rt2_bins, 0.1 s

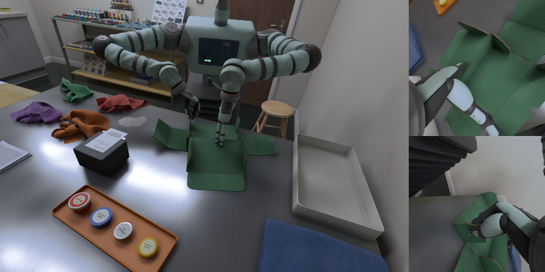R 377 -93 51, 31 4 -95, -11 99 0, 0, tips 13 32 105, 18 44 106, 3 44 106. L 482 36 93, -54 6 -84, -84 8 54, 81, tips 13 31 89, 23 -127 73, 5 -136 76. Base. Camera 1133 -25 509, -80 -1 -59, -6 100 7

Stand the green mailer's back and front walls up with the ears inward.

0 128 128 128 128 128 128 255 129 133 125 128 124 126 128 126 126 128 128 128 128 128 128 0 128 128 128 129 129 130 127 126 127 128 128 128
